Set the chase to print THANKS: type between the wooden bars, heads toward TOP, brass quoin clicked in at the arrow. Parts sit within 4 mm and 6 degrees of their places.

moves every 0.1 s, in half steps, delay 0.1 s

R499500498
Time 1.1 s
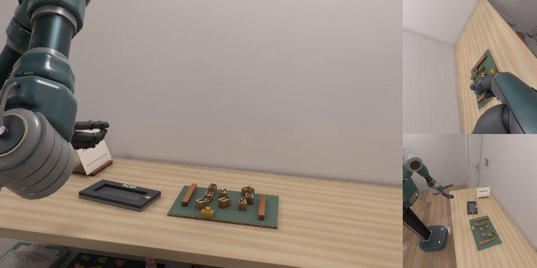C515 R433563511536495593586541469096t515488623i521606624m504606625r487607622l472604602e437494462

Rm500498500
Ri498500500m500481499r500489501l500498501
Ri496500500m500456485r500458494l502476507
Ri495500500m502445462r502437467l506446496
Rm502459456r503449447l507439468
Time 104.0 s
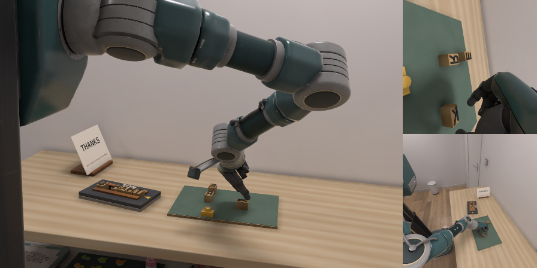C515 R530618542552583519465500594025t515520624i515574625m506544574r490540566l478539559e549527454

R501496496500460500500
R501494496500462500500
R499496496500462500500
R501494496500462500500
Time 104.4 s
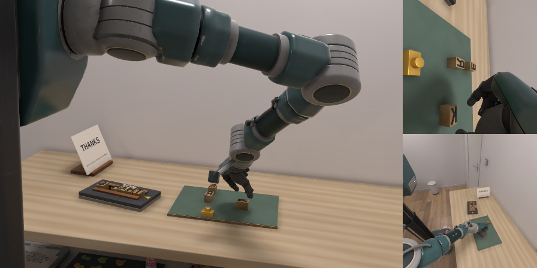C515 R530617541544584533440500580025t515520624i515574625m506544574r490540566l478539559e551524449

R501496496500462500500
R500494498500462500500
R501496496498462500500
R501494496498462500500
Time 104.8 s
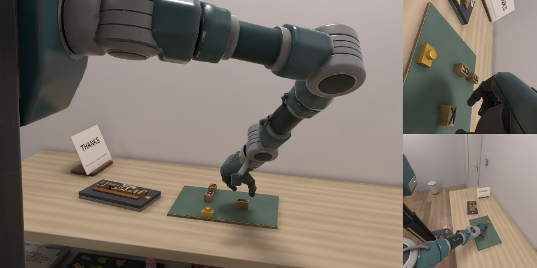C515 R530616541534584543422500563025t515520624i515574625m506544574r490540566l478539559e552519450

R503494497500462500500
R500496498500464500500
R500496498498468500500e495502511
R500496498498472500500
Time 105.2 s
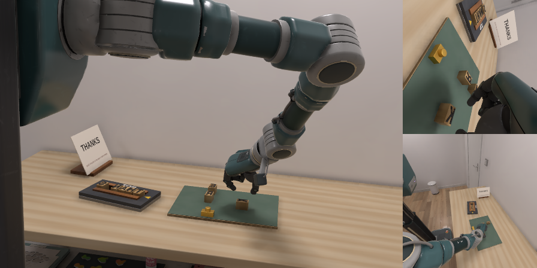C515 R530615541521584550408500539025t515520624i515574625m506544574r490540566l478539559e551516453

R501496496500478500500
R499496498500486500500
hold
hold
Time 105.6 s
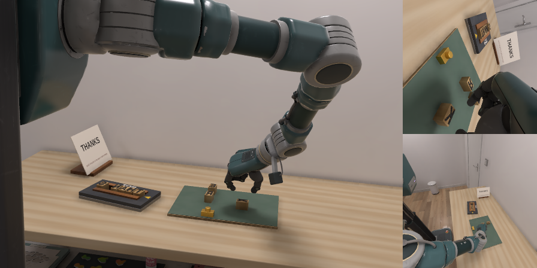C515 R530615541511584553402500521025t515520624i515574625m506544574r490540566l478539559e550517455

hold
hold
hold
R499516498
R499534498
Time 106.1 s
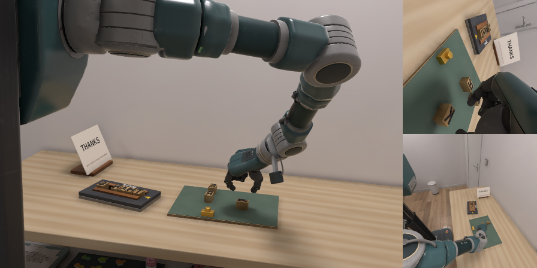C515 R530615541511584553402500520025t515520624i515574625m506544574r490540566l478539559e550517455

R499540498
R499532498
R497518497
hold
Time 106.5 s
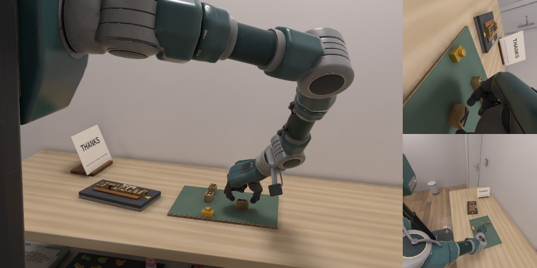C515 R530623541511584553402500520025t515520624i515574625m506544574r490540566l478539559e549522457

hold
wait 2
Rt501505500i500496500
hold
Rt500504500i500496500
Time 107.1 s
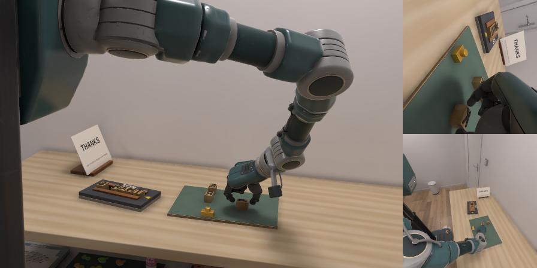C515 R530623541511584553402500520023t515520624i515573625m506544574r490540566l478539559e549523457

Rt500503500i500496500
Rt500503500i500496500
Rt500503500i500498500
Ri500497499
Rt501507498i501493498m500500498r500501498l501500498
Rt501510497i502489497m500500497r500500497
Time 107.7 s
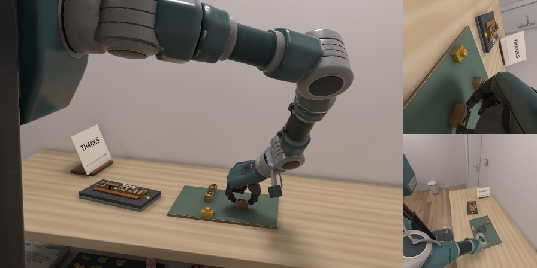C515 R530623541511584553402500520017t515525624i515569625m506544574r490540566l478539559e549523457

Ri501490498m500500497l501500497
R498488500t501510498i501490498m500500497r500500497
R499466498m500500497r500500497l500500498
R483452502502504500500t500510498m500500497l500500498
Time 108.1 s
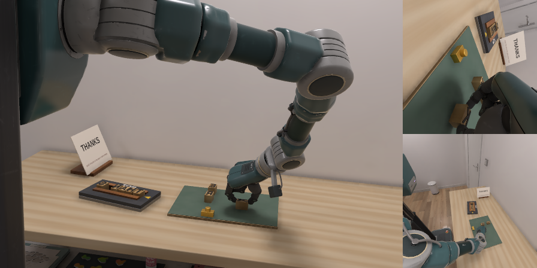C515 R530623541511584553402500520015t515526624i516568625m506544570r491540563l479539556e549522457

R455450507500512500500m500500497r500500497l500501498
R433462512499522498500
R426478514499532498500t501510498m500500497r499501497l500501498
R429492513500538498500
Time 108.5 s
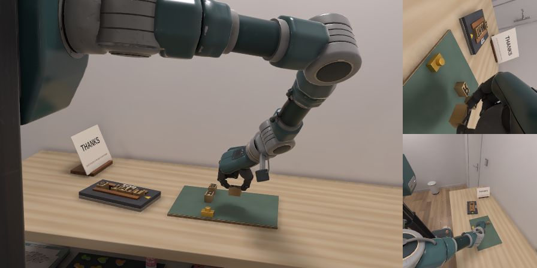C515 R525614542514584552403500526015t515526624i516568625m507544567r491540560l479540554e550515456

R431496511501538496500
R431498511499538498500m500501498r500501499l500501498
R431498513499540498500e478512546
R432498514499540498500
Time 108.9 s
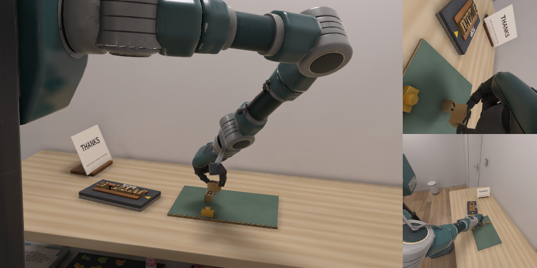C515 R509613546531584545415503553015t515526624i516568625m507544564r490541557l478541552e547513463

R433498512499538498500r500501499
R432498514499538498500
R432500514499540498500
R432498514499540498500
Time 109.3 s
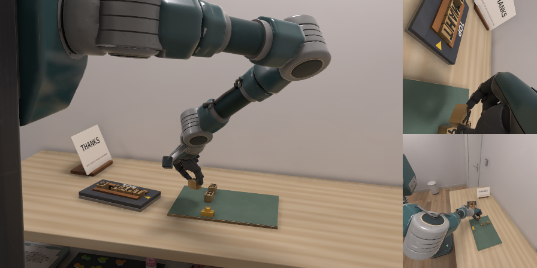C515 R496613548543584533434505575016t515526624i516568625m507545563r490542556l478542551e541518474

R434498514499538498500e440524565
R434498514499538498500e434520566
R434498514497538497500e428522562
R434498514497538497500e426526555
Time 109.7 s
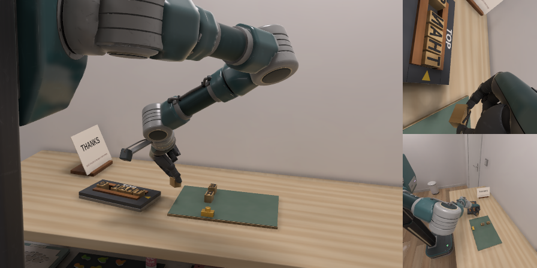C515 R485613551551584519454507589016t515526624i516568625m507545563r490542556l478542551e529523488

R434498514498540500500e423526550
R434498514498540500500
R434498514496538499500
R434498514496538499500
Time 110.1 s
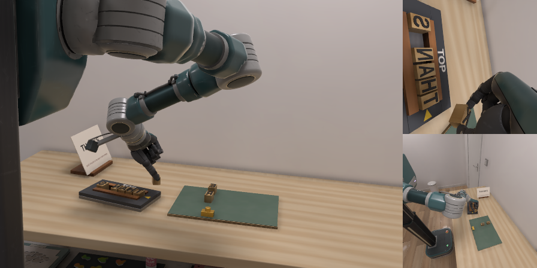C515 R470613554555584500485510598016t515526624i516568625m507545563r490542556l478542551e513528498

R436498515498538500500
R436498515498538500500
R436500515498538500500e406520521
R434502514498536500500e403516516
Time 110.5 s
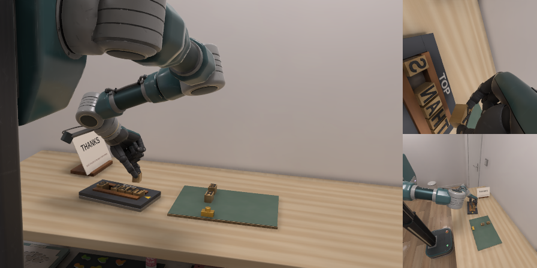C515 R457613557552583483513512598016t515526624i516568625m507545563r490542556l478542551e495534504

R432504514498534501500e403522508
R439508511500526502500e414532499
R453514507500514500500e430536492
R470514503e455528491
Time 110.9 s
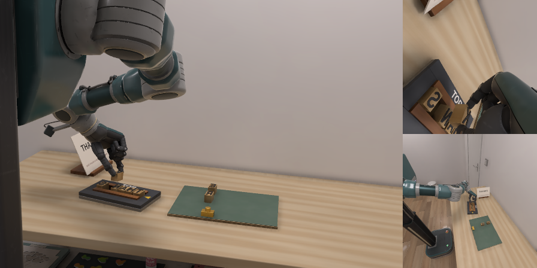C515 R443614559546583469536514592016t515526624i516568625m507545563r490542556l478542551e475539506

R487508501
R498502500500500500500
hold
hold
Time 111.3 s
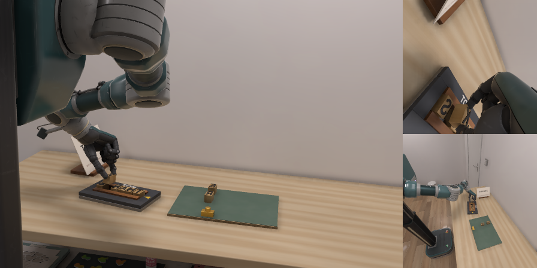C515 R439616560546583468539514591016t515526624i516568625m507545563r490542556l478542551e470542505

R499508496502500500500
R501516496e498518491
R501518496502498500500e499522489
R500516498e496518491
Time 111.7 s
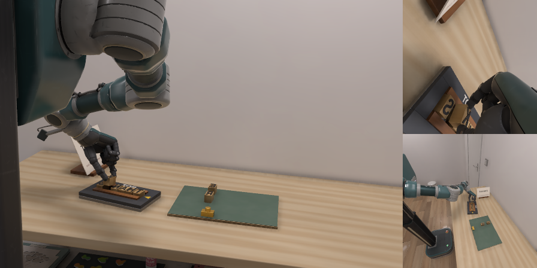C515 R439618560545583468539514591016t515526624i516568625m507545563r490542556l478542551e469544504

R500508500e493510494
R500504502e493506496
R498502500509500496500e498512493
R497506495518500492500
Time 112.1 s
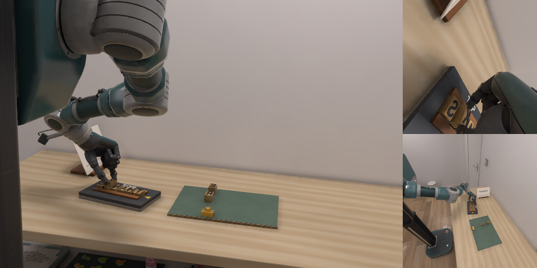C515 R439620560545583469538514591016t515526624i516568625m507545563r490542556l478542551e469547503

R498512491518500492500e498528485
R498516491514500493500e496526483
R497510495509500498500t502511498r500501500e494516490
R497502497504500499500
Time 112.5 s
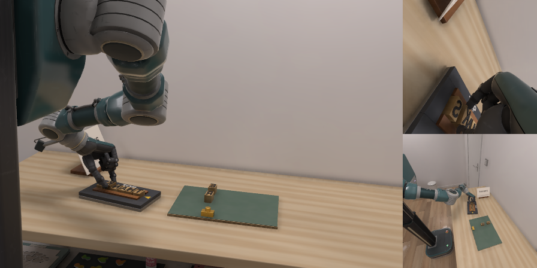C515 R439622560549584477538503592016t515525624i516567625m507545563r490542556l478542551e469551500

R499500498
hold
Rt502508498i501493498
Rt500503500i500498500
R500500498t500499500i500501500
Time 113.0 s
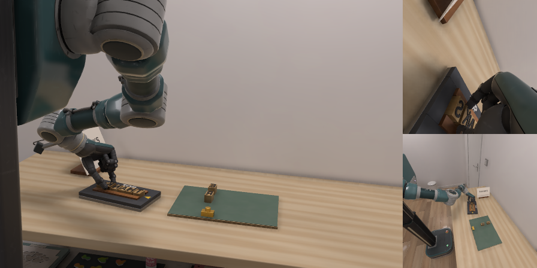C515 R439623559550584479538500592016t515526624i516568625m507545563r490543556l478542551e468552500

Rt500498500i500501500
Rt500498500i500502500
Rt500498500i500502500
Rt501497500i500503500
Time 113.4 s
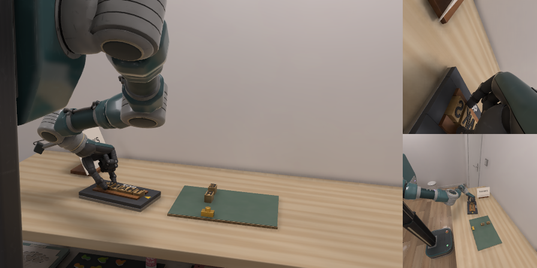C515 R439623559550584479538500592019t514524624i515570625m507545563r490543556l478542551e469552500

Rt501497500
Rt501497500i500501500
hold
hold
hold
